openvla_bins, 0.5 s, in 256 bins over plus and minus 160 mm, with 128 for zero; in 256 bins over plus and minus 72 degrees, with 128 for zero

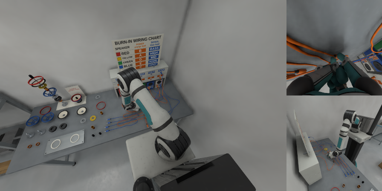R -21 121 1056, 49 15 86, 59 -78 -20, 28, tips 0 36 63, -15 13 82, 11 11 144, -11 10 143, 14 2 78. Base. Camera 919, 0 -61 -80

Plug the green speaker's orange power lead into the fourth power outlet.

128 128 128 128 128 128 19 128 128 128 128 128 128 122 129 126 129 127 127 128 128 128 128 128 128
